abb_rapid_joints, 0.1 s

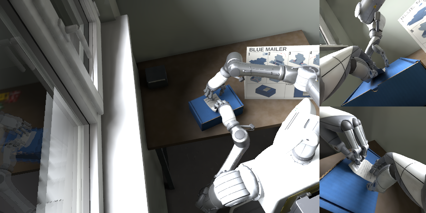R joints 60 31 -55 86 86 -65 -35, 661 0 896, 1 0 -100, 0 100 0, 34, tips 14 26 134, 25 76 135, 6 76 135, -11 77 131. L joints 12 12 -52 102 -66 -59 78, 586 14 910, 79 1 -62, -62 -1 -79, 0, tips 17 -43 135, 25 -57 135, 6 -57 136, -11 -52 131. Torso joints 742. Base. Camera -263 462 2373, 56 -9 -82, -37 -92 -15
T_ROB_R: MoveAbsJ [60.3,30.6,-55.0,85.8,85.7,-65.1,-34.6], vmax, fine, tool0;
T_ROB_R: g_MoveTo 33.6;
T_ROB_R: Set_thumb [14.5,25.7,134.4];
T_ROB_R: Set_index [24.6,75.5,135.4];
T_ROB_R: Set_middle [6.3,75.5,135.0];
T_ROB_R: Set_ring [-11.2,77.3,131.5];
T_ROB_L: MoveAbsJ [12.0,11.9,-52.3,102.4,-66.5,-59.2,78.4], vmax, fine, tool0;
T_ROB_L: g_MoveTo 0.0;
T_ROB_L: Set_thumb [17.3,-43.5,134.6];
T_ROB_L: Set_index [24.7,-56.9,134.7];
T_ROB_L: Set_middle [6.4,-57.0,136.1];
T_ROB_L: Set_ring [-11.5,-51.8,131.3];
Set_torso [742.1];
Set_base [0.0,0.0,0.0];

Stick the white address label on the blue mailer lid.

T_ROB_R: MoveAbsJ [59.5,30.4,-55.3,85.6,85.6,-64.7,-34.8], vmax, fine, tool0;
T_ROB_R: g_MoveTo 37.7;
T_ROB_R: Set_thumb [14.5,24.5,134.9];
T_ROB_R: Set_index [24.8,77.3,135.2];
T_ROB_R: Set_middle [7.3,79.5,137.0];
T_ROB_R: Set_ring [-11.2,76.6,131.5];
T_ROB_L: MoveAbsJ [13.8,11.8,-52.9,104.7,-58.9,-62.8,73.2], vmax, fine, tool0;
T_ROB_L: Set_thumb [17.5,-43.3,134.0];
T_ROB_L: Set_index [24.7,-58.9,134.7];
T_ROB_L: Set_middle [6.4,-57.8,135.8];
T_ROB_L: Set_ring [-11.4,-52.2,130.9];
Set_base [-0.1,0.0,0.0];
